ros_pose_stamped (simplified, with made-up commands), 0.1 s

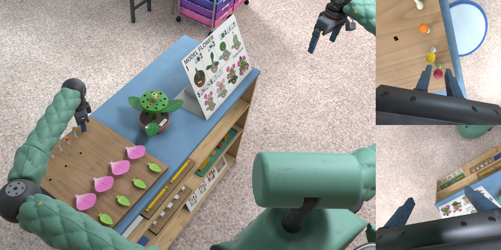R 494 -651 429, 0 0 -100, 0 100 0, 110. L 940 142 57, 0 1 -100, 98 -19 0, 30. Camera -77 450 1293, 48 -42 -77, -60 -80 5
right_pose: {position: {x: 0.4938, y: -0.6507, z: 0.4291}, orientation: {x: 0.000, y: -1.000, z: -0.002, w: 0.002}}
right_gripper: {position: 0.1100}
left_pose: {position: {x: 0.9404, y: 0.1423, z: 0.0565}, orientation: {x: -0.773, y: -0.635, z: -0.003, w: 0.001}}
left_gripper: {position: 0.0296}

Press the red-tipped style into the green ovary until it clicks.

right_pose: {position: {x: 0.4936, y: -0.6505, z: 0.4292}, orientation: {x: -0.001, y: -1.000, z: -0.001, w: 0.002}}
left_pose: {position: {x: 0.9401, y: 0.1420, z: 0.0536}, orientation: {x: -0.773, y: -0.635, z: -0.003, w: 0.001}}
